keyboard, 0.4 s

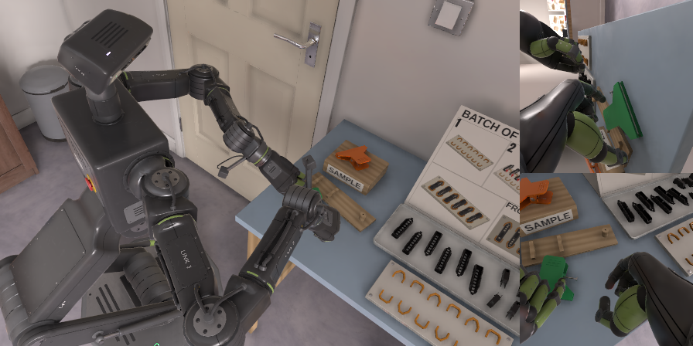R 169 833 612, -25 88 42, 96 26 2, 4, tips 17 33 107, 18 61 108, 6 44 74, -10 40 66, -22 40 59. L 140 847 733, 62 71 32, -46 0 89, 59, tips 15 4 124, 16 -96 125, 7 -44 74, -10 -40 66, -22 -39 60. Base. Camera 892, 3 73 68, 100 -5 0

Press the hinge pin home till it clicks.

R> a2 r3 s10 x1 little 1 -1 1 L> d25 f1 s21 k3 e12 j7
